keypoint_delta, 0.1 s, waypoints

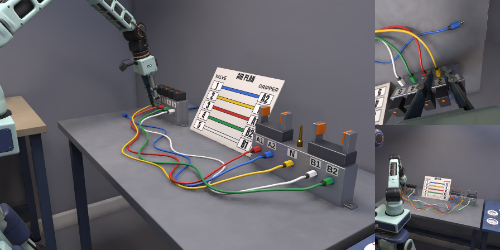R -136 345 1393, 22 97 14, -53 -1 85, 30. Base. Camera 422, 0 31 95, 100 0 0

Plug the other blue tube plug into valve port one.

R487473494500500508491501502 B500500500
